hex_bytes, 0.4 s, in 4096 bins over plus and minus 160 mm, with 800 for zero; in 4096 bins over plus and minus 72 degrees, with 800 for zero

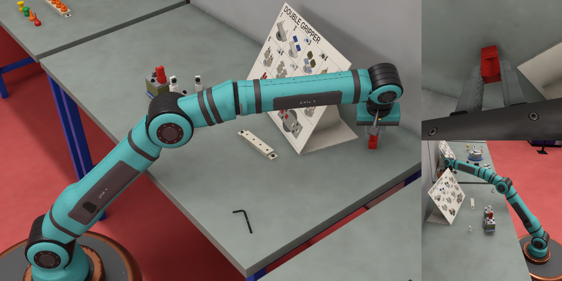R 374 1071 1346, 3 96 29, -99 0 12, 22. Base. Camera 1119, -5 62 79, 100 8 0

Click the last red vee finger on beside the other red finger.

7FD80274C800800800FF8800800800
